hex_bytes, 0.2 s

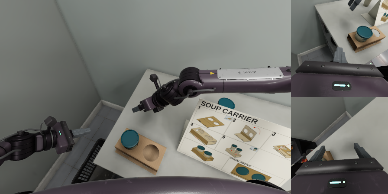R -8 528 340, -49 82 29, 76 25 59, 97. L -250 541 218, 63 62 47, 60 0 -80, 0. Base. Camera 1510, 0 80 59, 100 0 0

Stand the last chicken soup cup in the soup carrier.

9459A183470F70CA551F5800800800800800800F7B800800800
